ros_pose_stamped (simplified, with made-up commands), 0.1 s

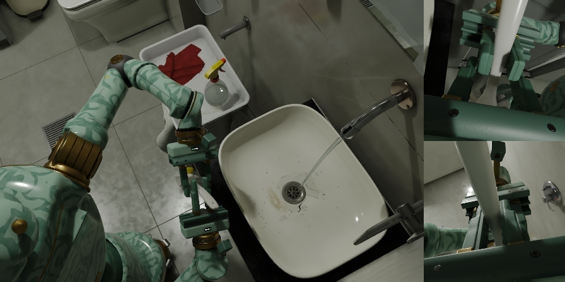R 384 286 283, -32 75 58, 79 55 -27, 16. L 378 280 251, 32 -74 -60, -78 -56 28, 43. Camera 581 25 1206, -20 37 -91, 94 32 -8
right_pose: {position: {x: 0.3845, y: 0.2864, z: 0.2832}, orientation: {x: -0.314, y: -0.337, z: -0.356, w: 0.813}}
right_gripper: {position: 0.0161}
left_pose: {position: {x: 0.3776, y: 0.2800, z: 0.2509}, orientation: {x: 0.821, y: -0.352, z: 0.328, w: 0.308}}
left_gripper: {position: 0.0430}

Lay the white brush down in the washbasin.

right_pose: {position: {x: 0.3845, y: 0.2864, z: 0.2833}, orientation: {x: -0.314, y: -0.337, z: -0.357, w: 0.813}}
right_gripper: {position: 0.0000}
left_pose: {position: {x: 0.3783, y: 0.2801, z: 0.2505}, orientation: {x: 0.822, y: -0.351, z: 0.328, w: 0.307}}
